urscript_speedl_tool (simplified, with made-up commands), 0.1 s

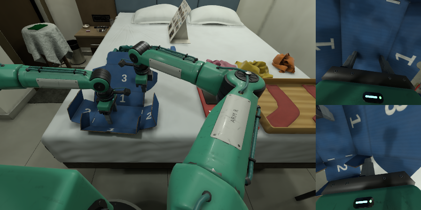R -61 473 567, 1 99 14, 7 -14 99, 0. L -211 547 458, 1 100 0, -8 0 -100, 69. Base. Camera 1262, 1 72 70, 100 -2 0

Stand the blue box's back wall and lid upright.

right: speedl(in_tool([-0.003, -0.150, -0.044, -0.88, -0.01, 0.00]), a=5)
right: rq_move(255)
left: speedl(in_tool([0.000, 0.000, 0.000, 0.00, 0.00, 0.00]), a=5)
left: rq_move(95)
set_base([0.000, 0.000, 0.00])
